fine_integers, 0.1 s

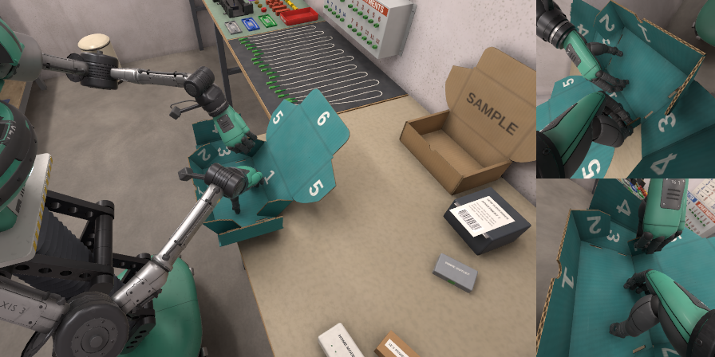R 484 -15 17, 1 0 -100, 53 85 1, 76, tips 16 3 125, 21 90 126, 4 97 125, -12 95 122, -27 96 107. L 526 127 65, 43 29 -85, -7 96 29, 0, tips 15 -39 123, 21 -51 124, 3 -51 123, -12 -50 119, -28 -50 109. Base. Camera 419 -531 693, 17 62 -76, 95 -30 -4
48431,-1547,1706,8605,30159,75,7583,1555,267,12483,2062,9030,12600,372,9670,12517,-1226,9502,12160,-2747,9561,10675,52617,12676,6486,-62,26568,4132,0,1493,-3850,12336,2083,-5095,12431,344,-5050,12258,-1163,-4972,11935,-2786,-5038,10927,0,0,0

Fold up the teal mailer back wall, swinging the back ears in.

48385,-1751,1581,8634,30249,-8,7207,1555,467,12483,2062,9130,12600,389,9370,12510,-1230,9484,12162,-2765,9676,10592,51318,13080,3739,-38,26888,4194,35,2100,-7506,10249,1881,-3136,11355,485,-4264,11886,-1144,-4988,11948,-2773,-5069,10927,-18,-2,2
